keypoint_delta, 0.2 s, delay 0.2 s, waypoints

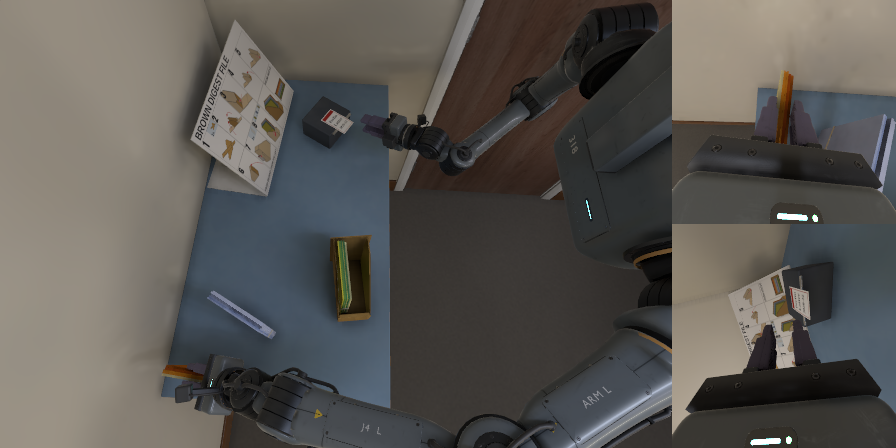R 113 864 671, -79 31 53, 25 95 -17, 26. L -268 791 -12, -74 66 13, 17 0 99, 22. Base. Camera 1828, 2 93 38, 100 -2 0

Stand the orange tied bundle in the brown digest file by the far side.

R500500500 L516475498497500479504500522 B500500500
